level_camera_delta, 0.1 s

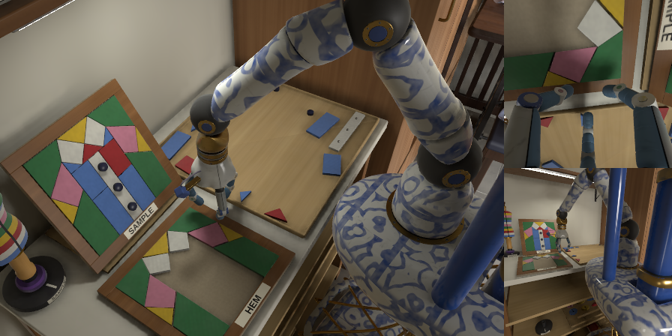R -87 783 625, -3 100 -1, -35 -1 93, 51, tips 0 -33 146, 29 17 146, -29 17 146. Base. Camera 845, -1 73 68, 100 1 0

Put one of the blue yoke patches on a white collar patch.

R537505539501480497501t500500500i500499500m500500500 B500500500
